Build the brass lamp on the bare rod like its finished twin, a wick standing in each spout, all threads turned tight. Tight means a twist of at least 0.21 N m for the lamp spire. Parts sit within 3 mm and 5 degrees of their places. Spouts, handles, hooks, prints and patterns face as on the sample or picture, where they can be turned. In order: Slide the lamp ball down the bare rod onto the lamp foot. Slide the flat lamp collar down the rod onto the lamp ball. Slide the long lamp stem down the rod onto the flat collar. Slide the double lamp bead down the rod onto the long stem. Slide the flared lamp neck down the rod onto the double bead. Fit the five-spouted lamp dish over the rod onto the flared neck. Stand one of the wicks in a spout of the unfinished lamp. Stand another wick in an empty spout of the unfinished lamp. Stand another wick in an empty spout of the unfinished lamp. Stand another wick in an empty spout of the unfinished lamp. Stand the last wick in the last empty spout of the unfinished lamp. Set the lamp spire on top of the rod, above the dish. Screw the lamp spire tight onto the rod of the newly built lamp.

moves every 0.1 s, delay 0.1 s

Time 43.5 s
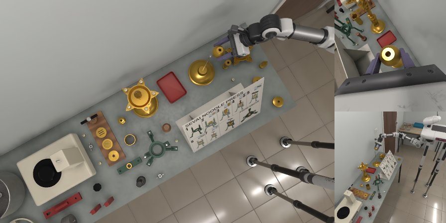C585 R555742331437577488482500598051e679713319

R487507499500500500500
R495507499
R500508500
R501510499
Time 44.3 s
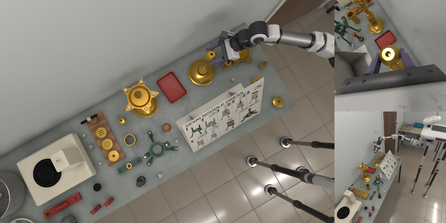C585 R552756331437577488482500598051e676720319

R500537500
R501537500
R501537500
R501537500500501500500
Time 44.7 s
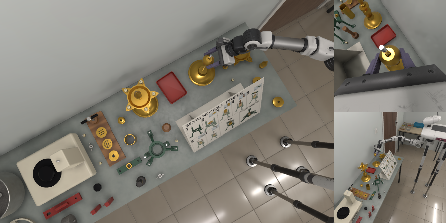C585 R552772331437577488482500598051e677728319

R500537500
R500537500
R500537500
R500537500
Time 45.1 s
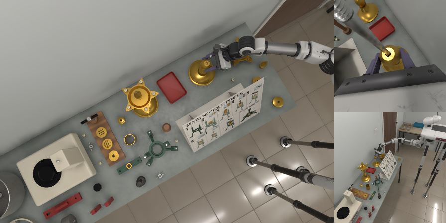C585 R552787331437577488482500598051e676736318

R501535500
R501531500
R501522500
R500514500
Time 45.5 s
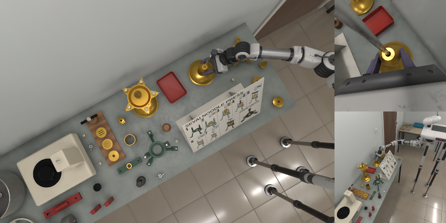C585 R552801331437577488482500598051e676743317

R500508500
R500505500
R500504500
hold
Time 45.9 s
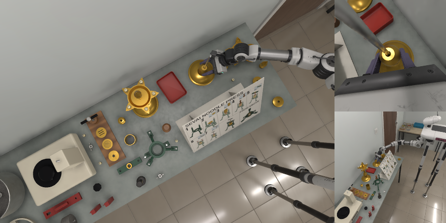C585 R552802331437576488482501598051e675745316

hold
R500500500500500500500
hold
hold
hold
R500499500
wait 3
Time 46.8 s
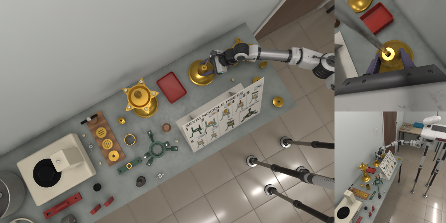C585 R552802331437576488482501598051e675745316

R500500500500500500517
hold
hold
hold
hold
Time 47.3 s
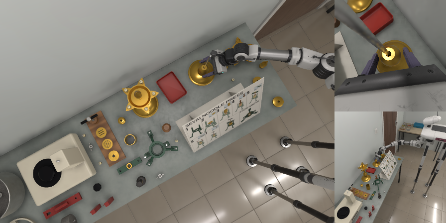C585 R552802331437576488482501598068e675745316

hold
R507498501
R514496503501500500508
R524490506
R532484506500499501500
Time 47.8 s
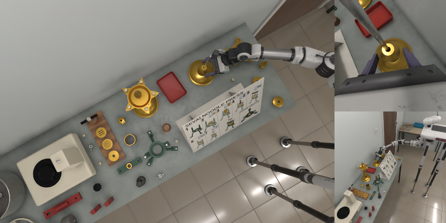C585 R557800332437577489482500598068e681743319

R542482508499498503500
R548482509499497505500
R552481508499496505500
R553479504499495504500
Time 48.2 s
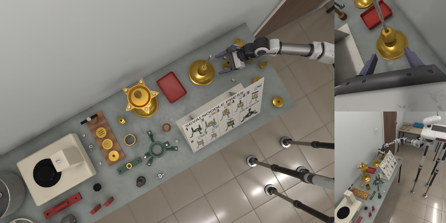C585 R576793334433573486479500598076e703743322

R553477499500493501500
R552475496501491498500
R551473494501490497500
R551473492501490497500
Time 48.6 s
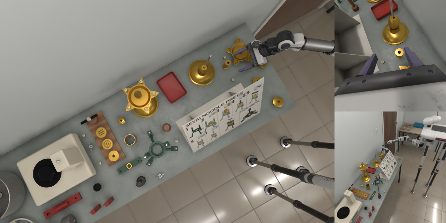C585 R598783333436573479468499595076e723740322

R553479488502490496500
R553485484502490496500
R551497478501490497500
R548509473500491498500
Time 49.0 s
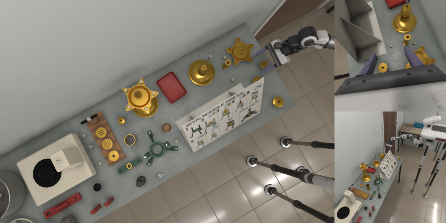C585 R619777326442577472456499590076e740737317

R544520468500493499500
R540526466500494500500
R537529466500494500500
R536530466500495500500
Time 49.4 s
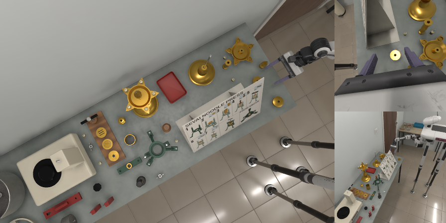C585 R637787312445577467448499585076e756743308

R536531467500495500500
R535530467500495499500
R533528469500495499500
R529524472500496500500
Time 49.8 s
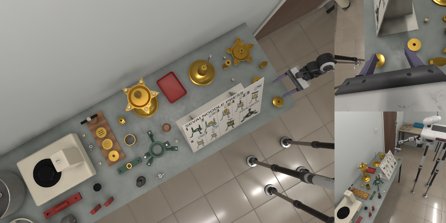C585 R651799297448577463442500582076e768748296

R523518480500497500500
R516513486500498499500
R509508492500498499500
R505505495
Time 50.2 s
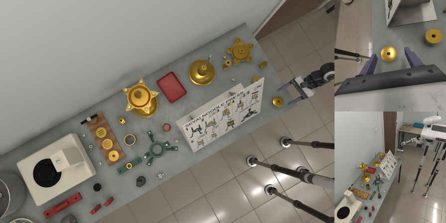C585 R658805290449577462440500580076e774750290

hold
hold
hold
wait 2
R499506497
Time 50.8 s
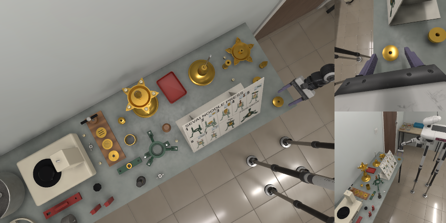C585 R659805290449577461439500580076e775750289

R497513494
R495519493
R494521494
R495520496
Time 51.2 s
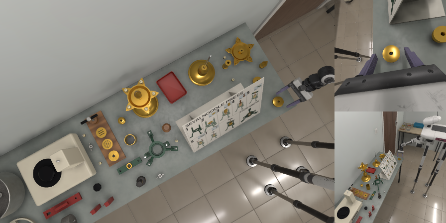C585 R657811288449577461439500579076e773753290

R496516497
R498511498
R499507499
hold
